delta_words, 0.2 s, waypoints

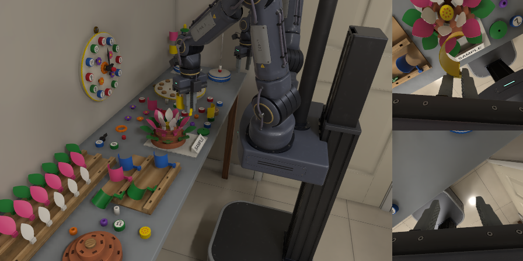R 262 558 1507, -1 100 0, 76 0 65, 63. L -1 504 955, 3 100 -3, 81 -1 58, 13. Base. Camera 680, 2 53 85, 100 -4 0

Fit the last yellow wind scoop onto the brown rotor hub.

R right 0 L right 50 away 140 tipaway 1 cw 25 close 13 B500500500
